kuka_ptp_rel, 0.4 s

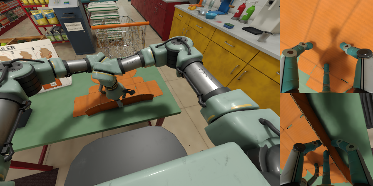R joints 92 9 -100 102 -132 106 118, 458 2 61, 15 -13 -98, -52 84 -19, 30, tips 0 -23 146, 20 11 146, -20 11 147. L joints 91 14 -108 76 -120 81 -75, 608 58 23, 22 1 -98, -46 -88 -11, 81, tips 0 49 146, 42 -24 146, -42 -24 146. Torso joints 310. Base. Camera 97 -19 541, 62 -16 -77, -25 -97 0

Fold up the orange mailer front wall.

R: PTP_REL {A1 -0.07, A2 0.12, A3 -0.03, A4 0.41, A5 -0.12, A6 0.02, A7 0.30}
R: GRIP(19.9)
R: SET_thumb({thumb_x 0.0, thumb_y 5.4, thumb_z -0.1})
R: SET_index({index_x -4.4, index_y -2.1, index_z -0.1})
R: SET_middle({middle_x 5.3, middle_y -2.3, middle_z -0.1})
L: GRIP(83.3)
L: SET_middle({middle_x 0.0, middle_y -1.1, middle_z 0.6})
